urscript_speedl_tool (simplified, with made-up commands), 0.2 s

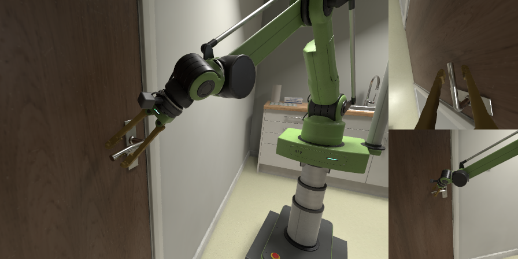R -179 174 424, -71 70 3, -67 -69 27, 43. Camera 1195, 0 26 97, 100 -1 0

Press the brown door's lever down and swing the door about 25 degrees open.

speedl(in_tool([-0.003, -0.001, 0.020, 0.00, 0.00, 0.00]), a=5)
rq_move(163)
